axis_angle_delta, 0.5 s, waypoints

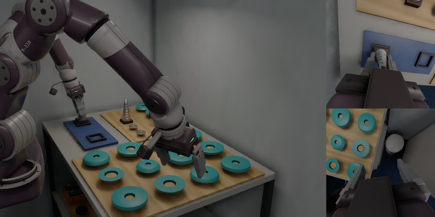R 431 -375 176, 38 17 -91, 42 -91 0, 94. L 403 410 74, 22 -6 -97, 1 -100 7, 33. Base. Camera 24 -967 579, 48 81 -33, 86 -51 1

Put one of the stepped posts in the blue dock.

right position: 0.0 0.0 -0.1
left position: -0.3 -0.1 -0.2; rotation: 0.61 -0.79 -0.01 4.1; gripper: 2.0
base: 0.0 0.0 0.0
